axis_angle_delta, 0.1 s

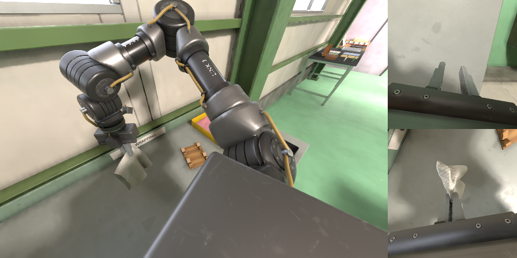R 455 -190 241, 0 0 -100, -79 -62 0, 3. L 394 387 182, 0 0 -100, 47 88 0, 31. Base. Head -58 42. Camera 95 -70 624, 40 -63 -67, -84 -54 0

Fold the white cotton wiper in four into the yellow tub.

right position: 0.0 0.0 0.0; rotation: 0.00 0.05 -1.00 0.1; gripper: 0.1
left position: 0.0 0.0 0.0
base: 0.0 0.0 0.0
head: -0.3 -0.1
